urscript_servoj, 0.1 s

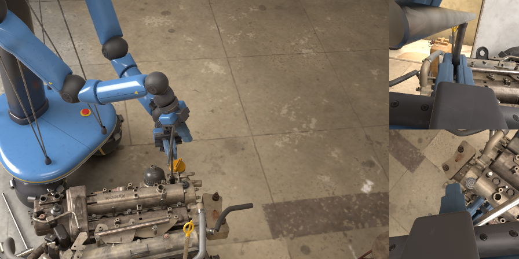R joints -18 39 81 -7 -87 11, 729 -35 732, 56 5 -83, 9 -100 0, 0. L joints -17 25 54 125 -35 -128, 705 -82 671, 70 -70 16, -70 -71 -5, 9. Torso joints 382. Camera 1312 -1046 2103, -32 58 -75, 82 56 8
servoj([-0.3131, 0.6865, 1.4122, -0.1256, -1.5172, 0.1964]) # right
rq_move(255) # right
servoj([-0.2924, 0.4336, 0.9432, 2.1795, -0.6094, -2.2359]) # left
rq_move(230) # left
set_torso([0.382])

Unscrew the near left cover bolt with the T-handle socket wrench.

servoj([-0.3179, 0.6800, 1.4231, -0.1264, -1.5228, 0.1991]) # right
servoj([-0.2923, 0.4342, 0.9421, 2.1824, -0.6105, -2.2363]) # left
